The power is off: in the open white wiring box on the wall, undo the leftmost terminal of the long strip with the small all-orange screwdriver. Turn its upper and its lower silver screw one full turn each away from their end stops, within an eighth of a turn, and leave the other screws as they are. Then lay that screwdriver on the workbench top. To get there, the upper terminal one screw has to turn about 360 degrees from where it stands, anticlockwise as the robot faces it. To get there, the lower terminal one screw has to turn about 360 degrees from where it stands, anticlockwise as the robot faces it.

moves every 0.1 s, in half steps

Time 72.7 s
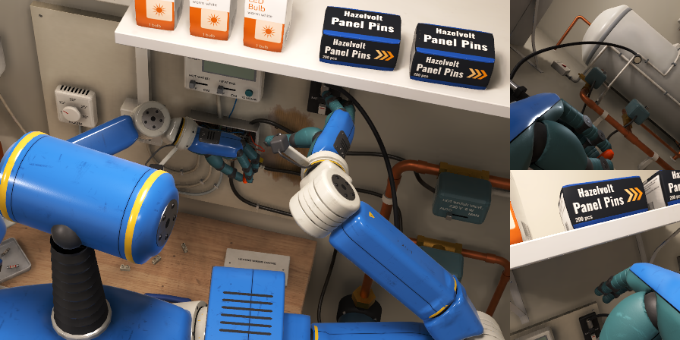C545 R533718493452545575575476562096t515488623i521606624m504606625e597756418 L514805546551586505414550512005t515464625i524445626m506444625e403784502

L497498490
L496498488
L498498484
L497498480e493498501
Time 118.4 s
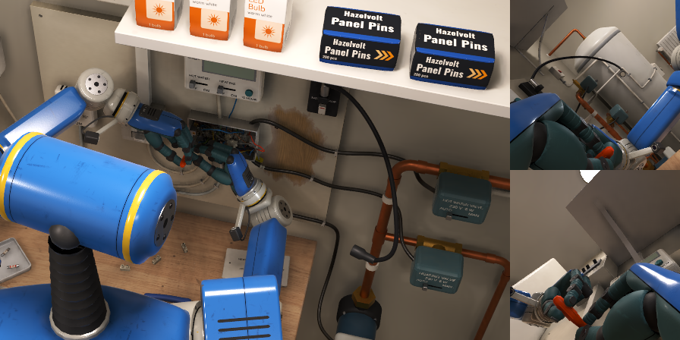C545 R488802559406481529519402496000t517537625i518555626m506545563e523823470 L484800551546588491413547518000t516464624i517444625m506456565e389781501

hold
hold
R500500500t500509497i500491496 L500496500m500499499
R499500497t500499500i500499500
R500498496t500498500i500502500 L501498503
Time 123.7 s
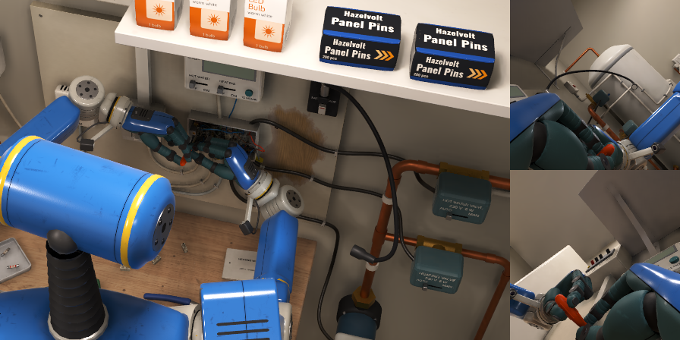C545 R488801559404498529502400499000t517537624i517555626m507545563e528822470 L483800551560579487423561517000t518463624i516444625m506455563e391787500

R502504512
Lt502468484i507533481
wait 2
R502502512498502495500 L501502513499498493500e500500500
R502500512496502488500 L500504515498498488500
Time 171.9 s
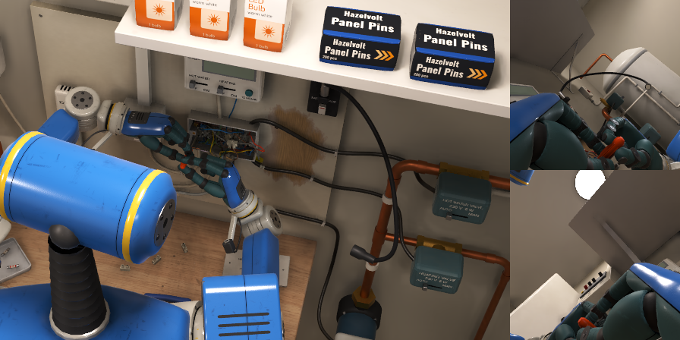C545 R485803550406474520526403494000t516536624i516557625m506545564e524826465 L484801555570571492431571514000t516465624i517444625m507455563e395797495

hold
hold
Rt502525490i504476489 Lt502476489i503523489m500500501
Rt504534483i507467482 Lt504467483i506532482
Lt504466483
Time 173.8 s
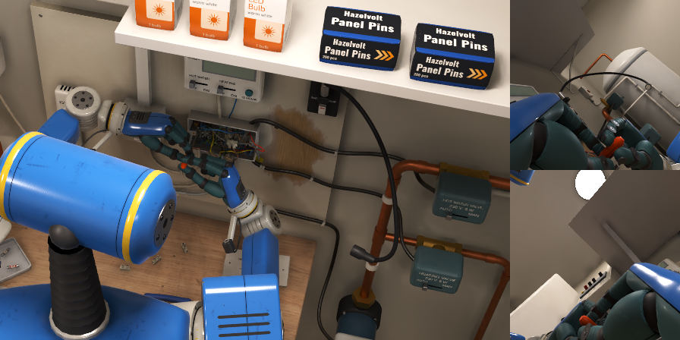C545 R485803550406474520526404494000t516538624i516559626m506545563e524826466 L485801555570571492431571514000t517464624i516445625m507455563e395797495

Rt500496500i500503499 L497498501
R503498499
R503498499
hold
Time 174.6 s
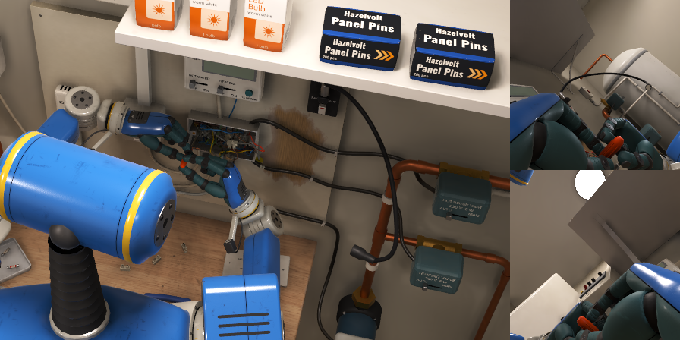C545 R486803550406474520525403494005t516533624i516562625m506543566e525826466 L484801555570571492431571514000t517464624i516445625m507455563e395797495

R501496498
R501494498
Rm500500502 Lt503466483i507532482
Rm500500502
Rm500500502
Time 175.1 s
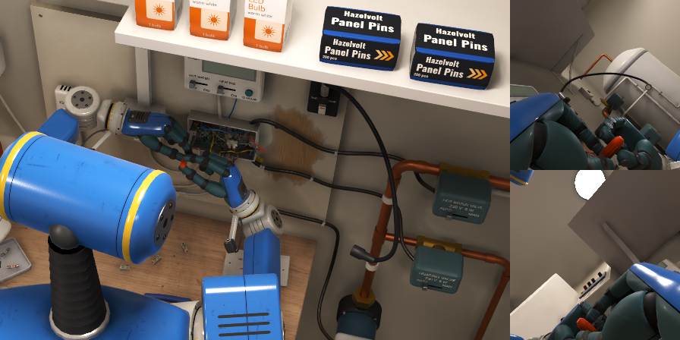C545 R486802550406474520525403495005t516533624i516562625m506543571e525826465 L484801555570571492431571514000t516464624i516445625m507455563e395797495

Rm500500502
Rm500500502
Rt499503500i500496500m500501502
hold
Ri500496500
Rt500499500i500496500
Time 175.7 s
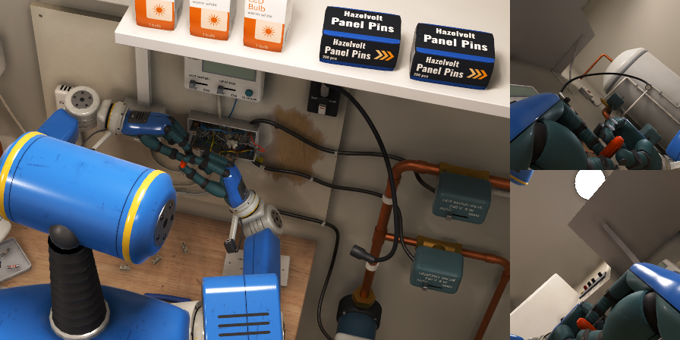C545 R486802550406474520525403494002t515534624i516559625m506544574e525826465 L484801555570571492431571514000t516464624i516445625m507455563e395797495

Rt501505499i501494498
Rt502519493i503481492m500500497
Rt504531486i506471485
Rt504533483i506470483m500500497
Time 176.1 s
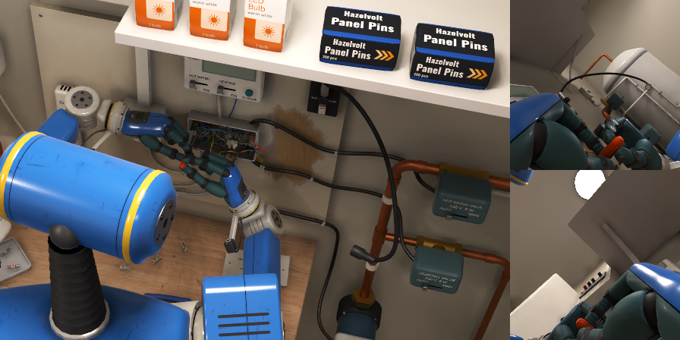C545 R486802550406474520526403495000t515537623i516556625m506544572e525826465 L484801555570571492431571514000t516464624i516445625m507455563e395797495

Rt504532484i506470483m500500497
Rt503528487i505472485m500500497
Rt502523490i504476488m500500497
Rt502518493i503481492m500500497
Rt501513495i501486494m500500497
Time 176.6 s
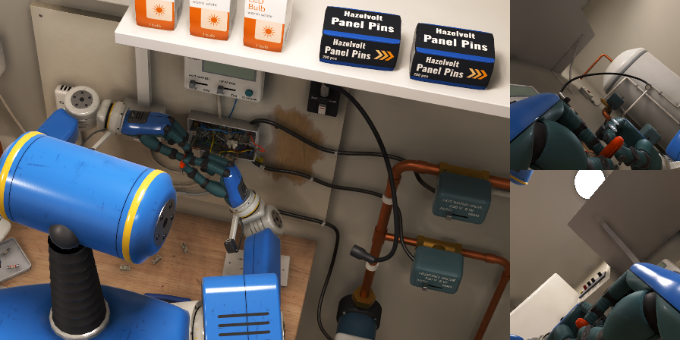C545 R486802550406474520525403495000t516538623i517556625m506544568e525826465 L484801555570571492431571514000t516464624i516445625m507455563e395797495

Rt501508497i501490496m500500499
Rt500503499i500495498m500500501
hold
Rm500500503
hold
Ri501495499
hold
Rt500502499i500497499
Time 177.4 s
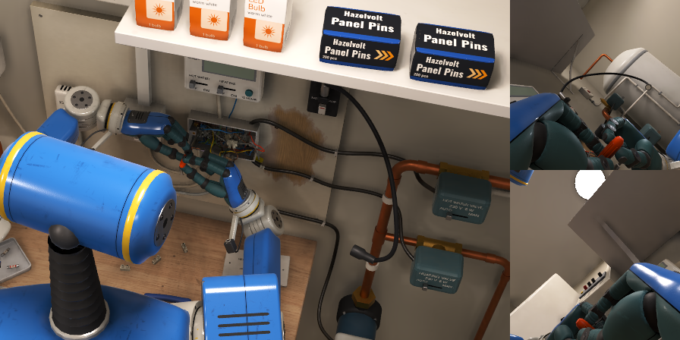C545 R486802550406474520525403495000t515536624i516557625m507544570e525826465 L484801555570571492431571514000t516464624i516445625m507455563e395797495

Rt500499500i500500499
Rt500498500i500502500
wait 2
R498496499
hold
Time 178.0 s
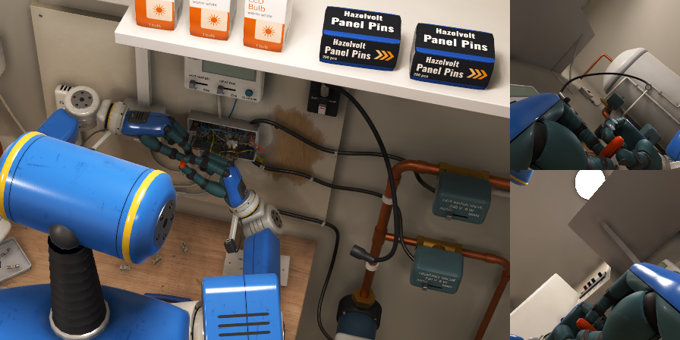C545 R486802550406474520525403494003t515534624i516559625m507544570e525826465 L484801555570571492431571514000t516464624i516445625m507455563e395797495

hold
L500500500t502466483
hold
hold
Rt500498500i499502500
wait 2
Ri500502500m500500501
R498498499m500500502
Rt500499501i500502500m500499503
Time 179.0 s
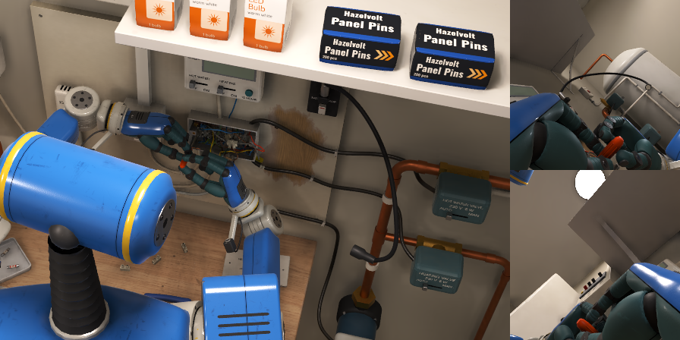C545 R486802550406474520525403494006t515532624i516562625m507544571e525826465 L484801555570571492431571514000t516464624i516445625m507455563e395797495

Rm500499503
Rm500500502
hold
hold
Rt500506500i500496500
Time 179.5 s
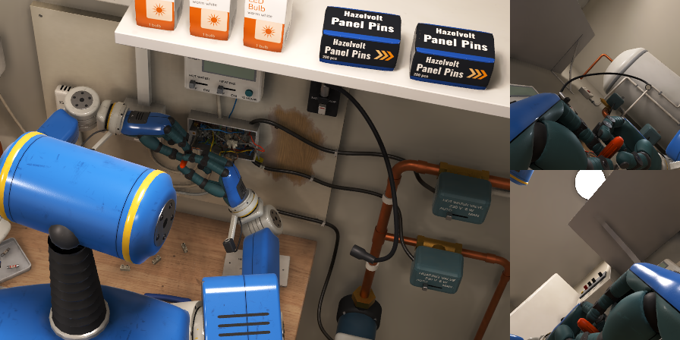C545 R485802550406474520525403494007t515531625i516563625m507544574e524826465 L484801555570571492431571514000t516464624i516445625m507455563e395797495

hold
Rt500506500i500495500
Rt500500499i500495500
Rt501507498i501495498
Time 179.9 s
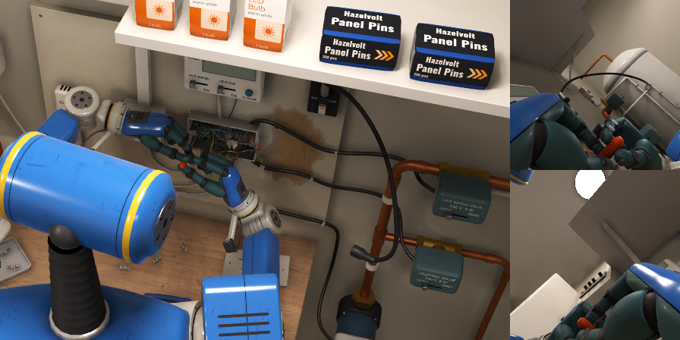C545 R485802550406474520526403494002t515534625i516559626m507544574e524826465 L484801555570571492431571514000t516464624i516445625m507455563e395797495

R498496499t502520492i503482492m500500498
Rt504533485i506472485m500500497
Rt505536482i507469483m500500497
R501498498m500500497
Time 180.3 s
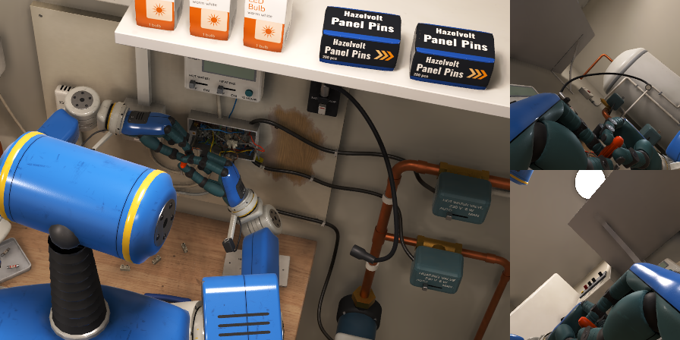C545 R485802550406474520526403495000t515537624i516557625m507544571e524826465 L484801555570571492431571514000t516464624i516445625m507455563e395797495

Rt504534483m500500497
Rt504533483m500500497
Rm500500497
hold
Rm500500497
hold
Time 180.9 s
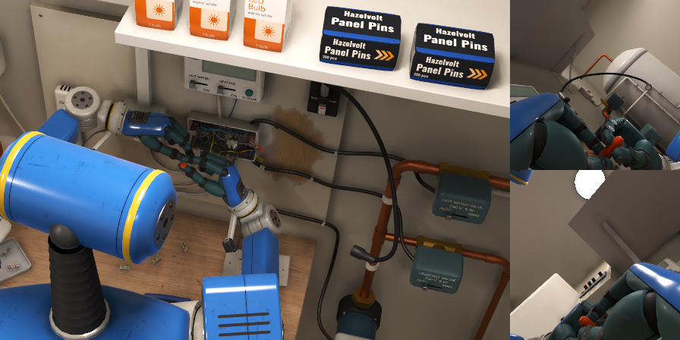C545 R485802550406474520526403495000t515538624i516557625m507544566e524826465 L485801555570571492431571514000t516464624i516444625m507455563e395797495

Rm500500497
hold
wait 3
Rt502517493i503483493
Rt500499500i500499500
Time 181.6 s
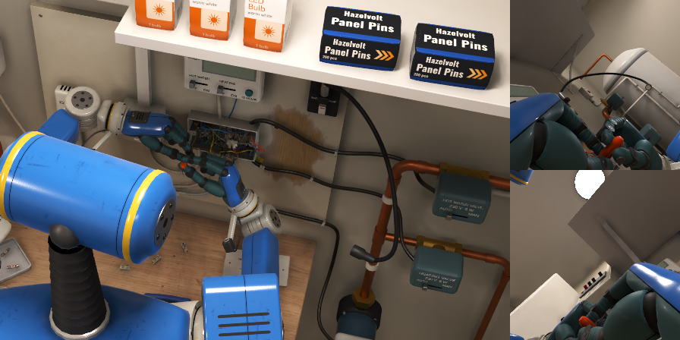C545 R485802550406474520526403495000t515537624i516557625m507544564e524826465 L484801555570571492431571514000t516464624i516445625m507455563e395797495

Rt500498500i500502500
Rt500497500i500504500
hold
hold
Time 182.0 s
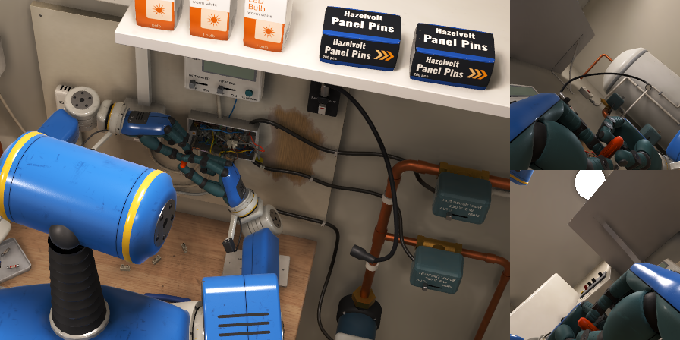C545 R485802550406474520526403494004t515533624i516561625m507544563e524826465 L484801555570571492431571514000t516464624i516445625m507455563e395797495

Ri499500500
hold
Ri500499500
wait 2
L499498497
R500498500501500507500 L499500497501500498500
R498500499504500517500t500499500m500500501 L498500499499500493500
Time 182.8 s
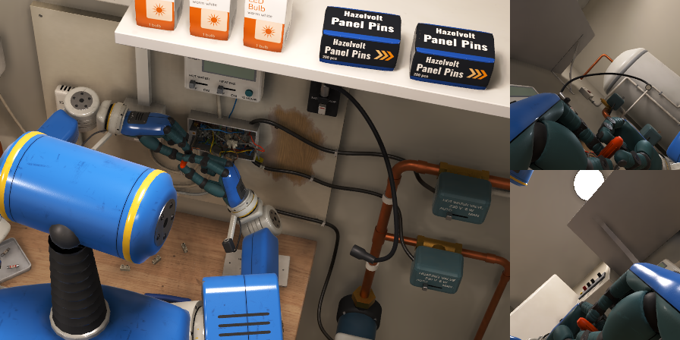C545 R485802550406471520528404494004t515533624i516561625m507544563e524826466 L484801555571570492431571514000t515464624i516445625m507455563e395797495

R496502499506500528500 L498500499497500486500
R496504499507500535500t500499500 L496500499497500481500
R496504499507500537500t500498500i500501500m500499503 L496502499497500481500
R496504499507500535500m500499505e453466541 L498502499497500481500
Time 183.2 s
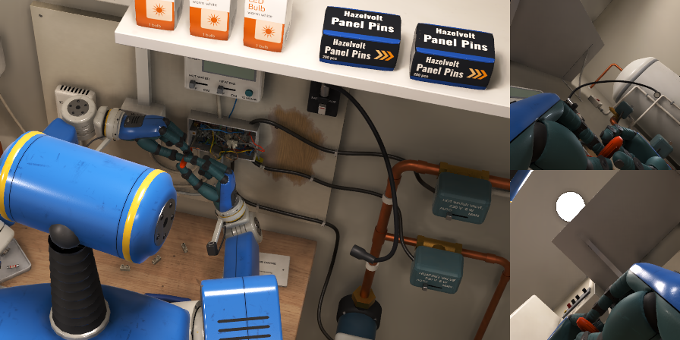C545 R485803550415450518549414490006t515531624i516561625m507543566e516822471 L484801555579561490440579512000t515463624i516444625m507455563e396800493

R497502497506500524500i499502500m500500504 L500500500499500487500
R499498497504500512500m500500502
Rm499500502
hold
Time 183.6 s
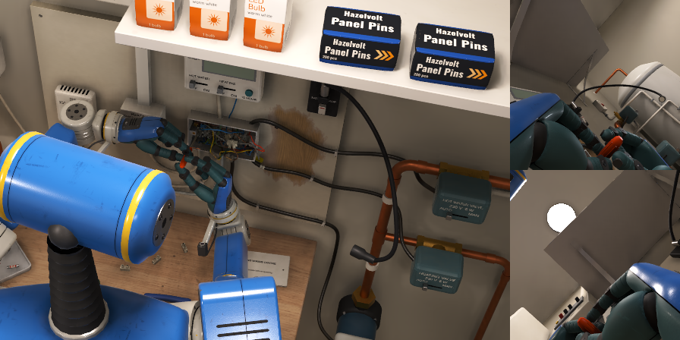C545 R485803550420442517556418488007t515531624i515563625m506543569e512819474 L484801555581557490444582512000t515463624i516444626m507455563e398802493

Rm500500502
Rm500500502
Rm500500502
Rt500504500i500496500m500501504
hold
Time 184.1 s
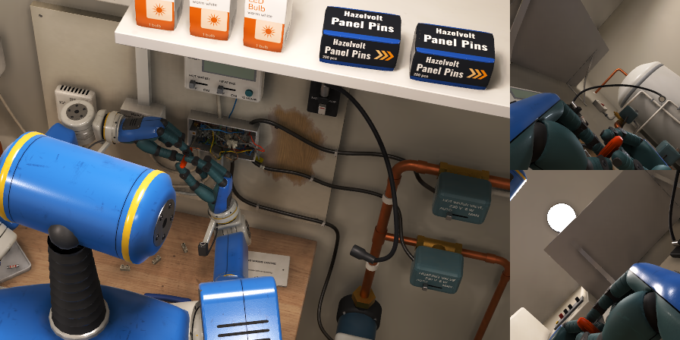C545 R485803550420443517556418488005t515532624i515562625m506543573e512819474 L484801555581557490444582512000t515463624i516444626m507455563e398802493

Ri500496500
Rt500503500i500496500
Rt500503500i500496500
Rt500499500i500495500
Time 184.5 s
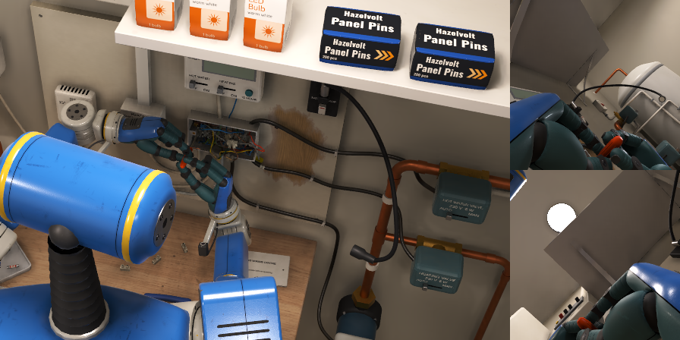C545 R485803550420443517556418488001t515535624i516558626m507544574e512819474 L484801555581557490444582512000t515463624i516444626m507455563e398802493

Rt501511497i502489496m500500499
Rt503524490i505477489m500500497
Rt505534483i507469481
Ri506470482m500500497
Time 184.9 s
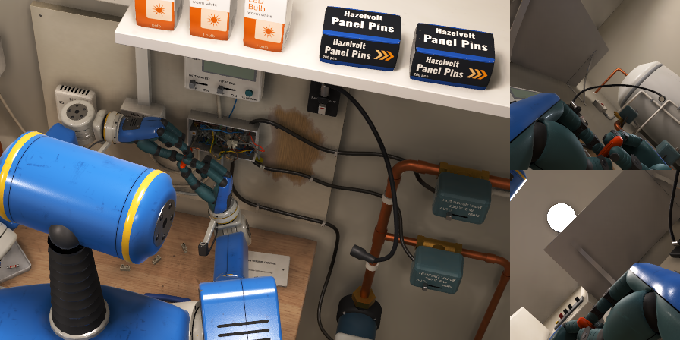C545 R485803550420443517556418488000t515537624i516555625m507544572e512819474 L484801555581557490444582512000t515463624i516444626m507455563e398802493

Rt504533483i506469482m500500497 Li507534481
Rm500500497
Rt504532484m500500497
hold
Rm500500497 L501496498
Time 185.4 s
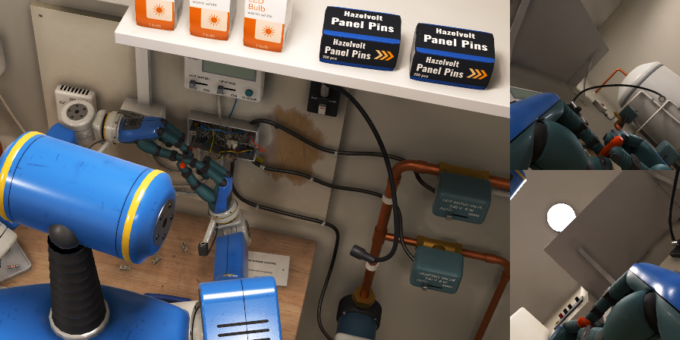C545 R485803550420443517556418488000t515537624i517556625m507544568e512819474 L484801555581557490444582512000t515463624i516444626m507455562e398802493

hold
Ri506469482m500500497
hold
Rm500500497
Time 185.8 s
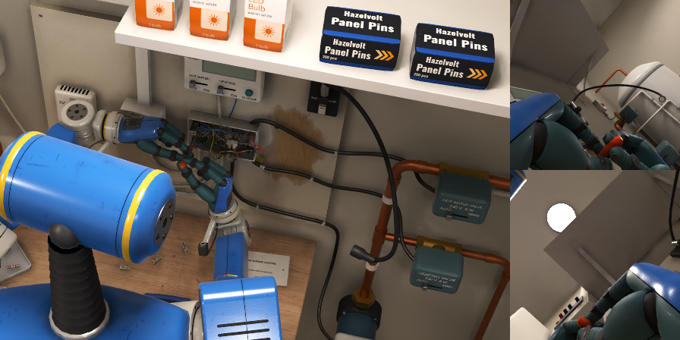C545 R485803550420443517556418488000t515537624i516556625m507544564e512819474 L484801555581557490444582512000t515463624i516444626m507455562e398802493

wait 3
L501496498500500500500
hold
R500496496
hold
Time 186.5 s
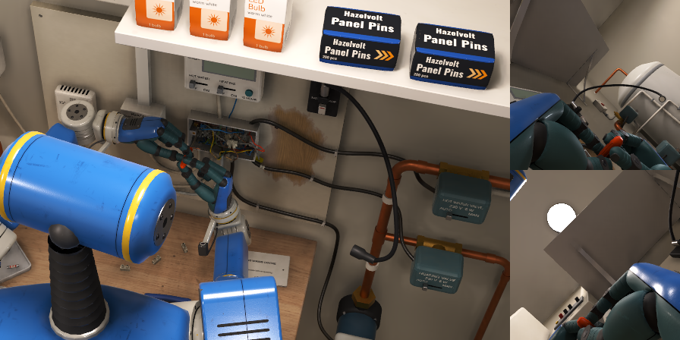C545 R485803550420443517556418488000t515537624i516556625m507544563e512819474 L484801555581557490444582512000t515463624i516444626m507455562e398802493

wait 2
R501496498 L500498500
R502496501 L502498501
hold
R503496503 L503498503
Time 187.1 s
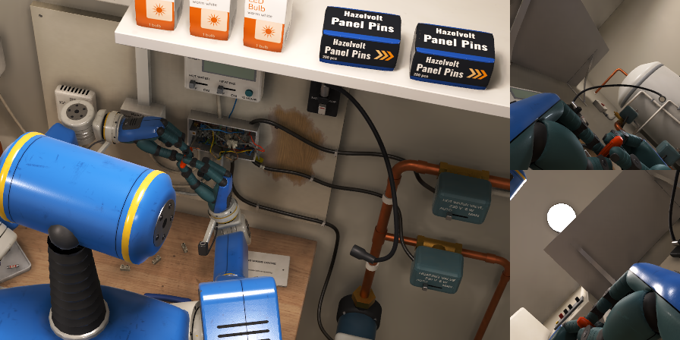C545 R485802550420443517556418488000t515537624i516556625m507544563e512819475 L484801555581557490444582512000t515463624i516444626m507455562e398802493

R502498505e493484517 L502498505
R504498506
hold
hold
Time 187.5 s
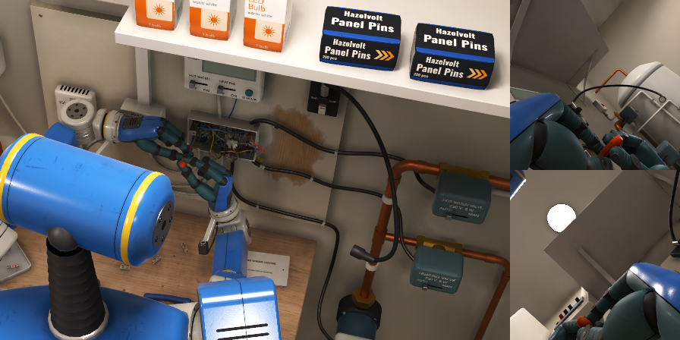C545 R485802550420443516556418487000t516537624i516556625m507544563e511817476 L484801555581557490444582512000t515463624i516444626m507455562e398801493

hold
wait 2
R505498504498500495500 L502500505498500495500
R505498504496500488500 L501502507496500488500
R505498504496500483500 L501504507496500483500
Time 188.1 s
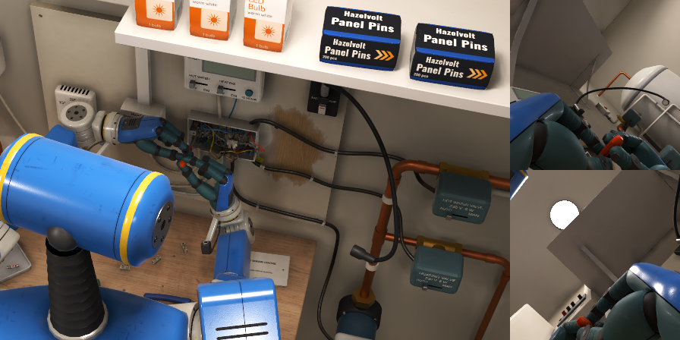C545 R485802550417447517552415488000t516537624i516556625m507544563e512818475 L484801555584553489448585511000t516463624i516444626m507455562e399802493

R505498504496500483500 L501504507497500481500
R504498506496500483500 L503502510496498483500
R504498506495502485500 L503502510498498484500
R504498506496502490500 L503502510498498488500
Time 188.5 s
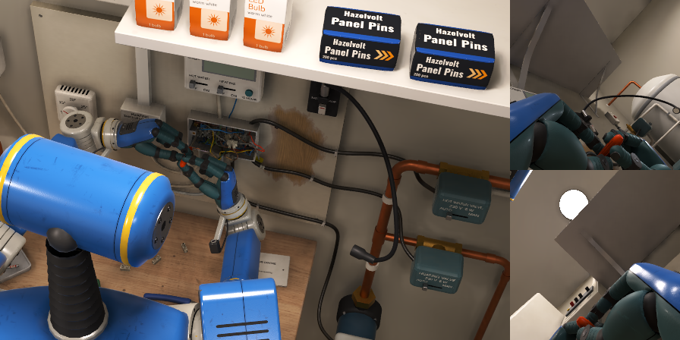C545 R485802550412456518543410490000t516537624i516556625m507544563e514821472 L484801555589544488457590510000t516462623i516444626m507455562e402804492

hold
Lt503469484i507535479
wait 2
R501502507497500490500 L503502508499500493500
R503500508496500483500 L501504509497500486500
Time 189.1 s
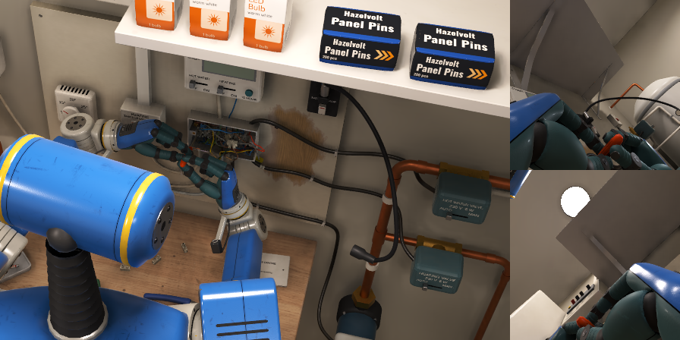C545 R485802550411458518541409491000t516537624i516556625m507544563e515822471 L484801555590541488460591509000t517462623i516444626m507455562e404804492

R506498507496500479500 L503504508495498481500
R506498507495500481500 L503504508495498481500
hold
R503502508496502494500 L503502508499500493500
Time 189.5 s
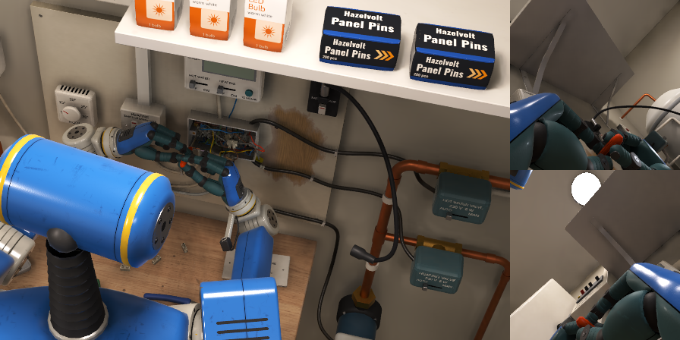C545 R485802550407469519530405493000t517536624i516555625m507544563e518824469 L484801555594531487470595507000t517462623i516443626m507455562e407805491

Lt502470485i507535480
Rt502534483i506470483m500501500
hold
hold
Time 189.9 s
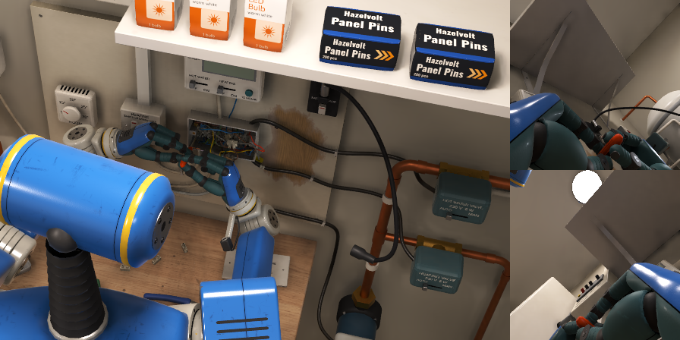C545 R485801550407470520529405493000t517536624i517555625m507545563e518824468 L484801555595529487471596507000t517462623i516443626m507455562e407805491

R503502508499500493500 L503500508498498495500
R503500508497500486500 L503502510496498488500
R503500508495500481500 L503504510495498481500
R505500509494500483500 L505504509495500481500
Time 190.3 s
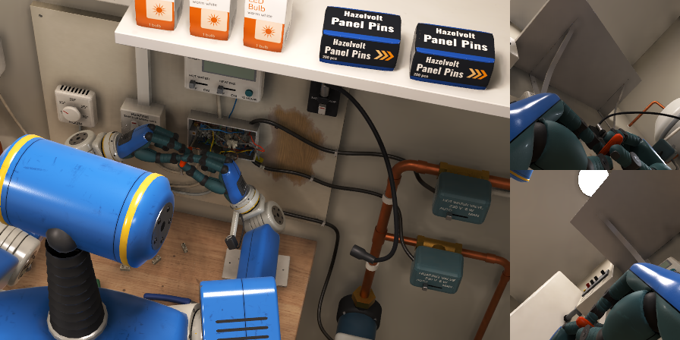C545 R485801550404478520521402495000t517536624i517555625m507545563e520825467 L484802555597521487479598505000t517461623i516443626m507455562e409805491

R505502509496502488500 L505502509
hold
hold
R501502509498500499500
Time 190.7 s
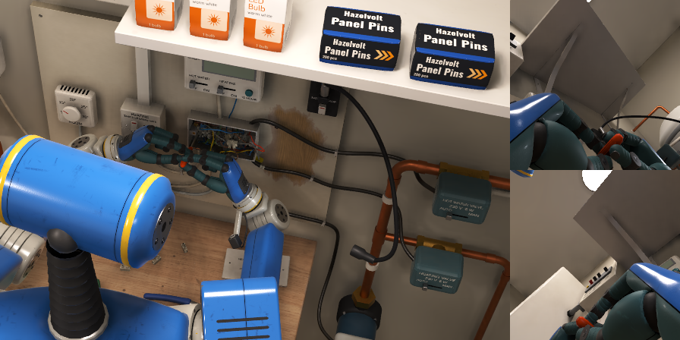C545 R485801550404482520518402495000t517536624i517555624m507545563e522825466 L484802555597518486482598504000t517461623i516443626m507455562e411805491

Lt501471486i507536479
hold
hold
R503502510497502492500 L503500510497498492500
R503502510495502485500 L503502510497498486500
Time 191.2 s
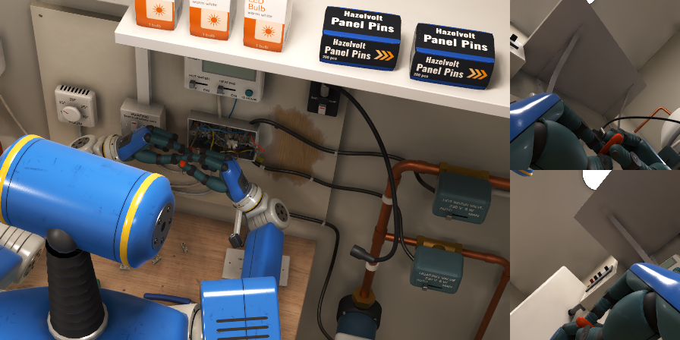C545 R485801550404483520517402496000t517536624i517555624m507545563e522825466 L484802555598517486483599504000t517461623i517443626m507455562e411805491

R504500510495500481500 L504502510497498481500
R504502510497500481500 L504502510496500483500
R504502510496502488500 L504500510496500488500
hold
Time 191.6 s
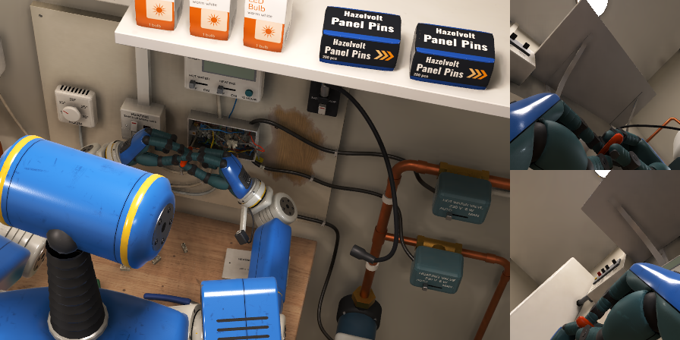C545 R485801550402493520506400498000t517536624i517555624m507545563e525826466 L484802555599507485494600502000t517461623i517443626m507455562e416801493

hold
hold
Rt500531484i506469483
Lt500473487i507537478
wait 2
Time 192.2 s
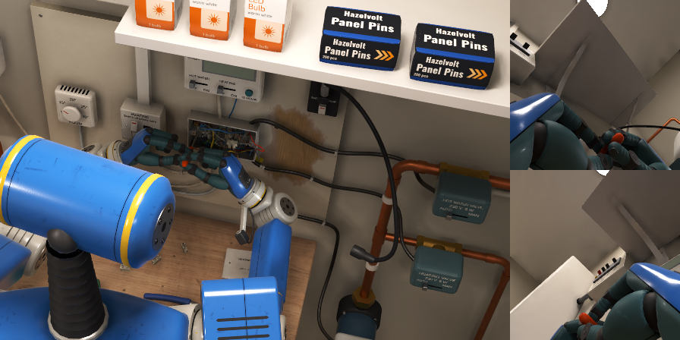C545 R485801551402494521506400498000t517539623i516556625m507545563e525826465 L484802555599507485494600502000t517461623i517442626m507455562e416801493

L499498508500498511500
R504502506500500500500 L499496508504498523500
L499494508505498530500e455516493
R502502505 L499494508505498530500e457504500
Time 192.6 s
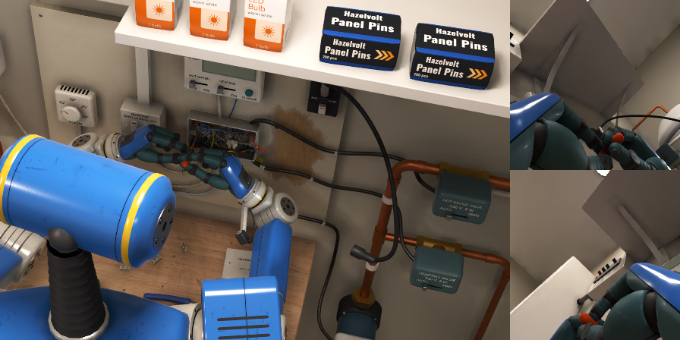C545 R485801551402494520506400498000t517540623i516555625m507545563e525826465 L484801555597522486479598505000t517461623i516443626m507455562e411804491

L500496506505498530500
R503502503 L500496506506498533500
L500494504506498533500
R504500501 L500494504506498533500
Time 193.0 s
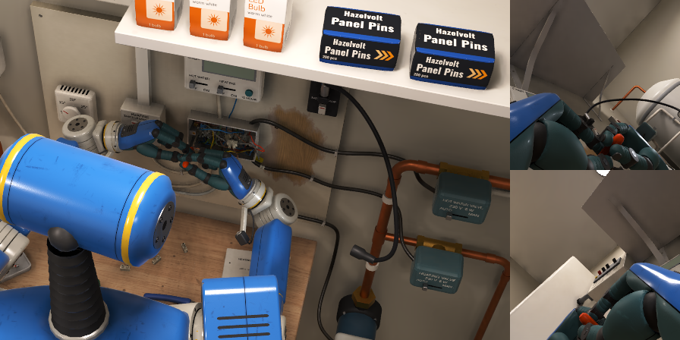C545 R485802550402494520506400498000t517540623i516555625m507545563e525826465 L485801555590542488459591510000t517462623i516443626m507455562e404804492

L500494504504498532500t499472486i507537477
R502500501 L500496504505498530500
L498498506504498521500
R502498501 L498500506
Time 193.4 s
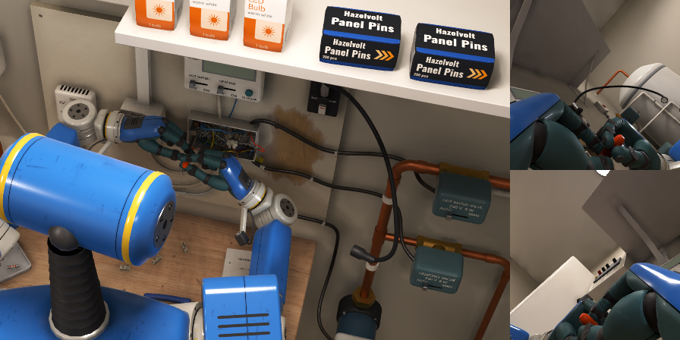C545 R485802550402494520506400498000t516539623i516555625m507545563e525826464 L485801555582557490444582512000t517463624i517444625m507455562e399801493

hold
L498502506499500502500
hold
hold
R500498500
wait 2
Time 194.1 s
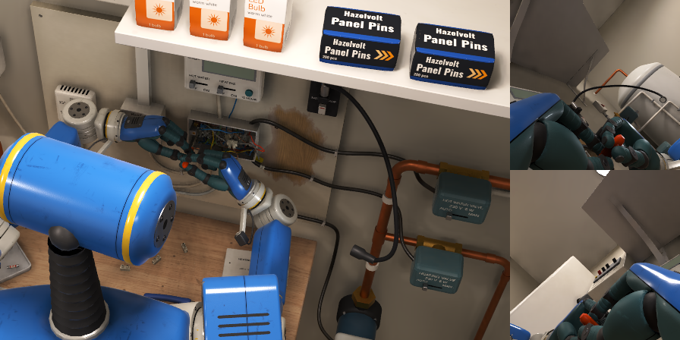C545 R485802550402494521506400498000t516539623i516555625m507545563e525827464 L485801555581557490444582512000t517463624i517445625m507455562e399801494

hold
R502498501t500525488i506473486
Rt499511496i502488496
Rt500499500i500501500 L497502503
Rt500498500i500503500
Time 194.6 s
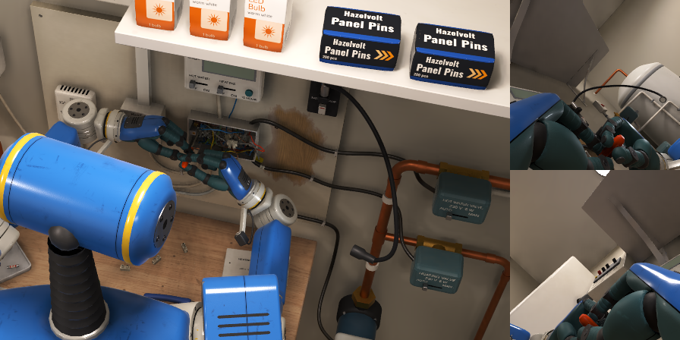C545 R485802550402494521506400498000t516538624i516555625m507545563e525827464 L485801555581557490444582512000t517463624i517445625m507455562e399801493

Rt500497500i499504500
Rt499496500i499506500m500498503 L499500504
Rt499495500m500499503
Rt499495500m500499507
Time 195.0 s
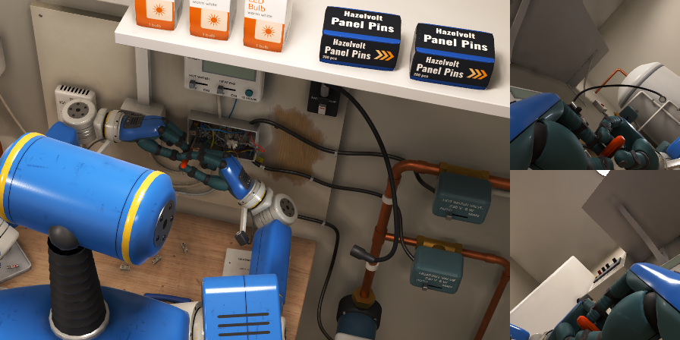C545 R485802550402494521506400498006t516532624i515562625m507544565e525827464 L484801555581557490444582512000t516464624i517445625m507455562e399801493

Rt499498500 Lt500469485i507535479
hold
Rm499500502
Rm499500502 L501500503
Rm500500502
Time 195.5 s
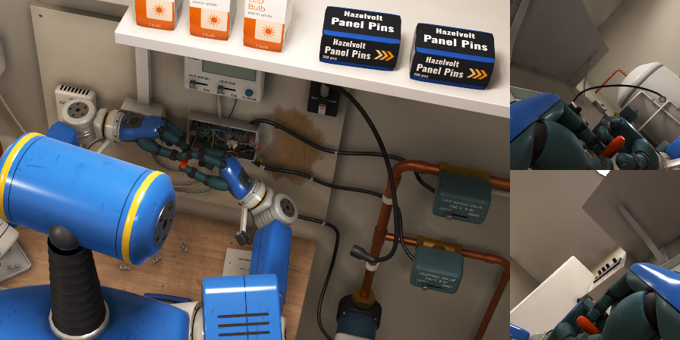C545 R485802550402494521506400498008t515530624i515563625m506543571e525827464 L484801555581558490444582512000t516464624i516445625m507455562e399801493

R500500500501500507500m500500502
R503502499502500516500m500500502
R501504498505500526500m500500502
R501504498506500533500
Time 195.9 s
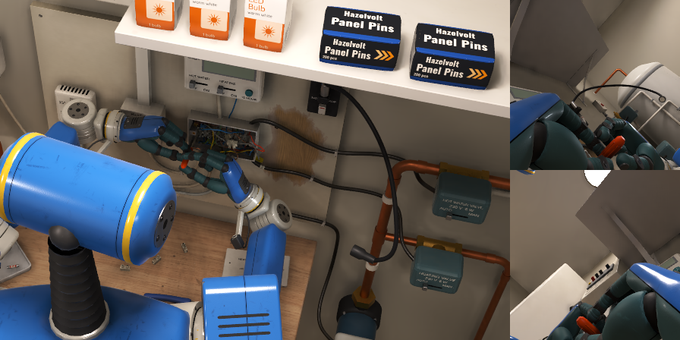C545 R485802550404482520517402496008t515530624i515563625m506543573e522827465 L484801555581558490444582512000t516464624i516445625m507455562e399801493

R496504499508500538500
R496504499508500540500
R496506499508500538500
R497504497507500537500
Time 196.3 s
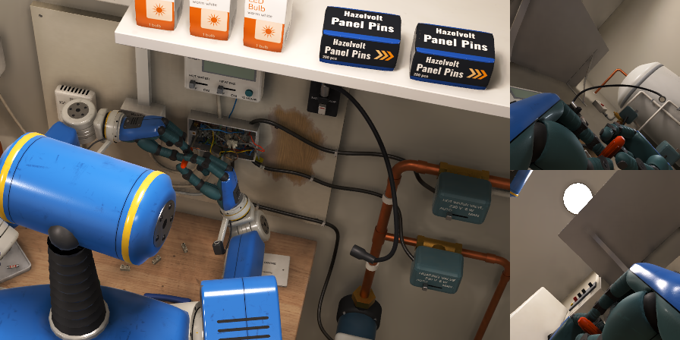C545 R485802550412457519542410490008t515530624i515563625m506543574e514824469 L484801555581558490444582512000t516464624i516445625m507455562e399801493

R497504497506500533500e485474533
R496502499506500528500
R500500500504500517500
hold
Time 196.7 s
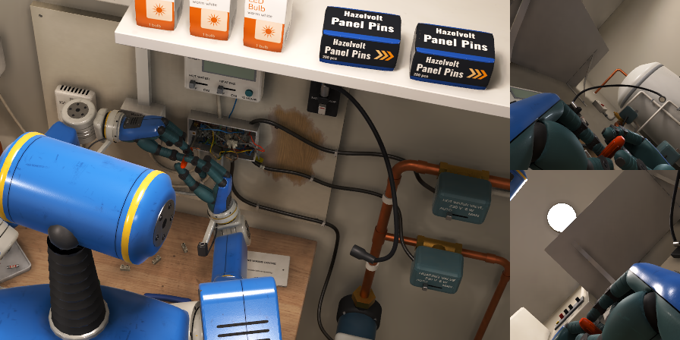C545 R485802549420442517556418488008t515530624i515563625m506543574e511819474 L484801555581557490444582512000t516464624i516445625m507455562e399801493

hold
hold
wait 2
R502500501
R501500503
